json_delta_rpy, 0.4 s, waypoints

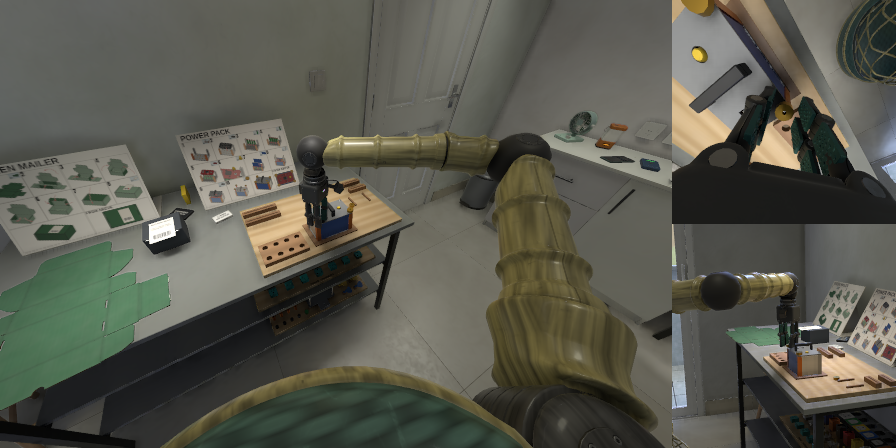R 695 -123 125, 0 0 -100, -77 63 0, 32. Camera 130 -24 617, 71 -21 -67, -28 -96 0

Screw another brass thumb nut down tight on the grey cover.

{"arm": {"position": {"x": 0.5, "y": 0.6, "z": -0.3}, "grip": 0.00}}
